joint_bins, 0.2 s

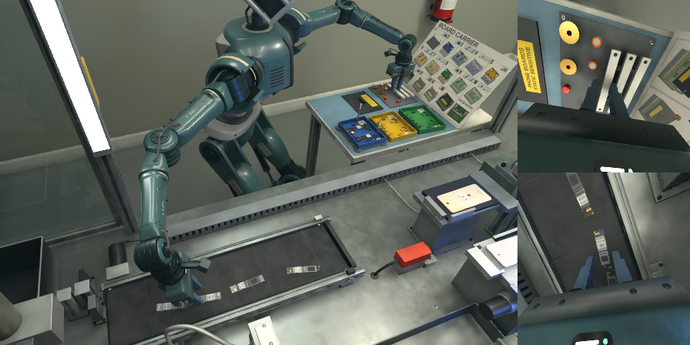R joints 109 102 -117 45 -68 83 -95, 214 -751 33, 27 20 -94, 59 -80 -1, 32. L joints 91 67 -106 76 94 -74 -37, 481 485 7, 1 0 -100, 70 71 1, 20. Torso joints 346. Base. Camera 555 -1099 894, -31 65 -69, 90 43 -1

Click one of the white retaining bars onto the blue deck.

128 128 128 128 128 128 128 74 128 130 128 133 127 128 131 45 128 128 128 128
